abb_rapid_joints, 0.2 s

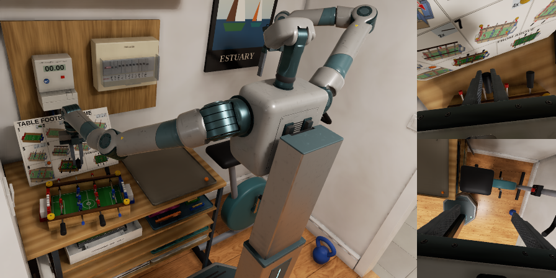R joints -15 130 22 117 127 -75 35, 462 -387 1376, 0 0 -100, 0 -100 0, 128. L joints 50 32 -24 45 -141 92 -19, 696 523 933, -4 -1 -100, -20 -98 2, 20. Torso joints 917. Base. Camera -569 806 1903, 65 -54 -53, -57 -81 14
T_ROB_R: MoveAbsJ [-14.6,130.5,21.8,117.1,126.6,-75.3,35.4], vmax, fine, tool0;
T_ROB_R: g_MoveTo 128.0;
T_ROB_L: MoveAbsJ [49.6,32.4,-23.7,45.0,-141.1,92.5,-19.5], vmax, fine, tool0;
T_ROB_L: g_MoveTo 20.5;
Set_torso [917.1];
Set_base [0.0,0.0,0.0];

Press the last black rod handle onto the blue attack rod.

T_ROB_L: MoveAbsJ [55.8,28.9,-26.9,26.3,-143.4,85.5,-25.3], vmax, fine, tool0;
T_ROB_L: g_MoveTo 0.4;
Set_base [0.0,0.1,0.0];
